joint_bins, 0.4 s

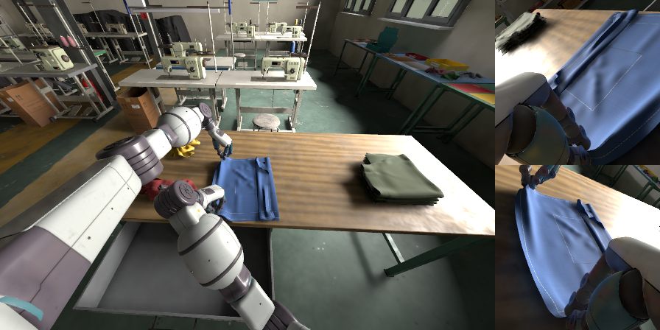R joints 32 -13 -45 107 -43 -116 65, 538 136 862, 0 0 -100, 75 -66 0, 0, tips 21 48 153, 30 61 154, 8 60 154. L joints 92 15 -74 31 108 -85 -100, 869 131 856, 0 1 -100, 34 94 1, 0, tips 23 -46 154, 31 -64 155, 8 -58 153. Torso joints 500. Base. Head 0 45. Camera 183 0 1471, 71 0 -71, 0 -100 0

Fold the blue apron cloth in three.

129 130 128 132 130 127 124 0 128 128 128 128 128 128 128 128 128 128 130 129 134 128 129 134 0 128 128 128 128 128 128 128 128 128 128 128 128 128 128 128
